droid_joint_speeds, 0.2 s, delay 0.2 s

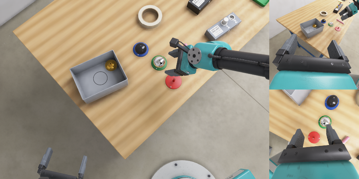R joints -7 30 104 21 19 117, 653 -165 141, 44 46 -77, 73 -68 1, 68. L joints 19 8 115 80 46 46, 529 305 272, 72 -63 -28, -68 -72 -12, 94. Camera 427 122 977, 24 -13 -96, -51 -86 -2

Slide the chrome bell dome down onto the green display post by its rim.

done
